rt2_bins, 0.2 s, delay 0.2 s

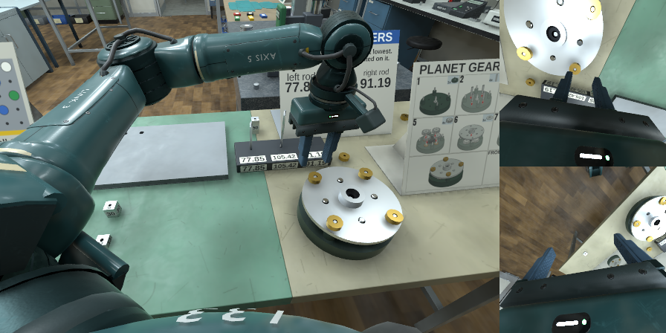R 382 -292 334, 0 0 -100, 0 100 0, 110. L 467 110 146, 1 0 -100, -67 74 0, 38. Base. Head 30 43. Camera 101 42 452, 63 37 -69, 51 -86 0

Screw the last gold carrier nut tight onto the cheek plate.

0 128 128 128 128 128 128 0 103 137 142 128 128 128 167 128 128 128 128 128
